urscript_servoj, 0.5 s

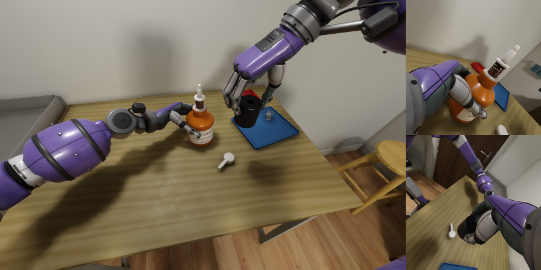R joints 138 69 -91 114 126 -73 -43, 420 -186 203, 1 0 -100, 5 100 0, 43, tips 16 17 125, 24 75 126, 7 75 125, -10 43 56. L joints 93 31 -78 88 115 -23 21, 536 -103 68, -36 -84 -40, -92 40 -1, 79, tips 16 6 125, 21 -87 126, 5 -88 126, -12 -87 122. Torso joints 353. Base. Head -15 48. Camera 183 -20 411, 64 -17 -74, -26 -97 0
servoj([2.4160, 1.2046, -1.5807, 1.9871, 2.1986, -1.2709, -0.7460]) # right
rq_move(140) # right
set_thumb([0.016, 0.017, 0.125]) # right
set_index([0.024, 0.075, 0.126]) # right
set_middle([0.007, 0.075, 0.125]) # right
set_ring([-0.010, 0.043, 0.056]) # right
servoj([1.6180, 0.5389, -1.3575, 1.5389, 2.0120, -0.4023, 0.3718]) # left
rq_move(46) # left
set_thumb([0.016, 0.006, 0.125]) # left
set_index([0.021, -0.087, 0.126]) # left
set_middle([0.005, -0.088, 0.126]) # left
set_ring([-0.012, -0.087, 0.122]) # left
set_torso([0.353])
set_base([0.000, 0.000, 0.0000])
set_head([-0.2608, 0.8407])

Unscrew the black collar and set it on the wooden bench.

servoj([2.2828, 1.5806, -1.6649, 2.2799, 2.0256, -1.1063, -0.7374]) # right
rq_move(179) # right
set_thumb([0.017, 0.036, 0.121]) # right
set_index([0.023, 0.065, 0.123]) # right
set_middle([0.006, 0.065, 0.122]) # right
servoj([1.6189, 0.5376, -1.3625, 1.5353, 2.0116, -0.4058, 0.3765]) # left
rq_move(85) # left
set_thumb([0.015, -0.020, 0.128]) # left
set_index([0.020, -0.067, 0.125]) # left
set_middle([0.004, -0.078, 0.124]) # left
set_ring([-0.012, -0.083, 0.122]) # left
